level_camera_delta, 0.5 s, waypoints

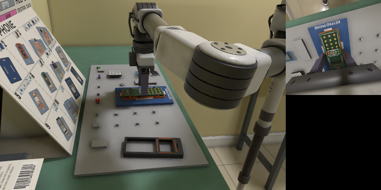R 9 335 678, 0 100 0, 13 0 -99, 55. Camera 381, 1 47 88, 100 -3 0

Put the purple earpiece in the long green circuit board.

R420479568500500500474
